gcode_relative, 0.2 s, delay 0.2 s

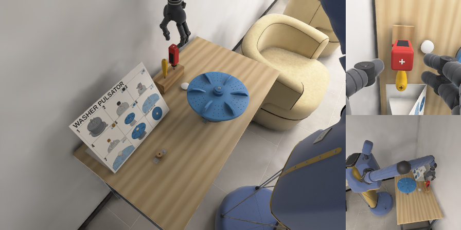R 881 -229 265, -1 1 -100, -100 0 1, 58, tips 0 -41 177, 15 39 178, -15 39 178. Base. Camera 334 503 940, 34 -45 -82, -80 -60 0

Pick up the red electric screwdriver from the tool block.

G91 G1 X0.7 Y0.9 Z-31.3 A-0.5 B0.3 C0.5 S58.3
